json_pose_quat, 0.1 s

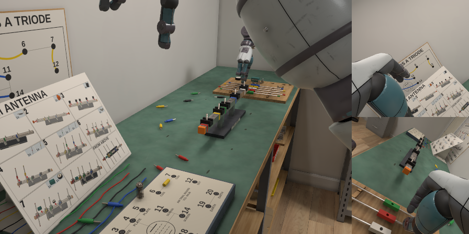R 699 -521 83, 0 7 -100, 3 100 7, 3, tips 21 42 153, 24 75 155, 9 55 93. L 625 548 452, 42 -7 -91, -89 16 -42, 119, tips 21 14 152, 30 -130 154, 6 -130 154. Base. Camera 286 1056 498, 42 -83 -37, -89 -45 0
{"right": {"position": [0.699, -0.521, 0.083], "rotation": [0.002, 0.013, 0.999, 0.034], "gripper": 0.003, "thumb": [0.021, 0.042, 0.153], "index": [0.024, 0.075, 0.155], "middle": [0.009, 0.055, 0.093]}, "left": {"position": [0.625, 0.548, 0.452], "rotation": [0.140, -0.629, 0.747, -0.164], "gripper": 0.119, "thumb": [0.021, 0.014, 0.152], "index": [0.030, -0.130, 0.154], "middle": [0.006, -0.130, 0.154]}, "base": [0.000, 0.000, 0.000]}

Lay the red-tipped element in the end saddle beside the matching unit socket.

{"right": {"position": [0.700, -0.524, 0.082], "rotation": [0.000, 0.003, 1.000, 0.030], "thumb": [0.022, 0.042, 0.153]}, "left": {"rotation": [0.140, -0.629, 0.747, -0.165], "thumb": [0.021, 0.013, 0.152]}}
